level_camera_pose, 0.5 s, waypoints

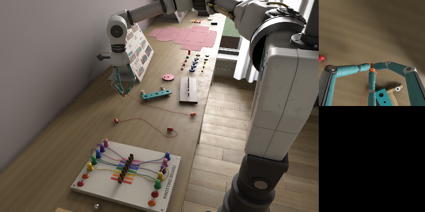R -162 588 909, 0 100 0, 52 0 85, 8, tips 0 -10 198, 9 5 198, -9 5 198. Base. Camera 645, 0 59 81, 100 -1 0
R460647477500600500552500585008t500500500i500500500m500500500 B500500500

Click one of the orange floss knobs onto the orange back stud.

R488622467500600501560500580005t500513495i482490492m518489492
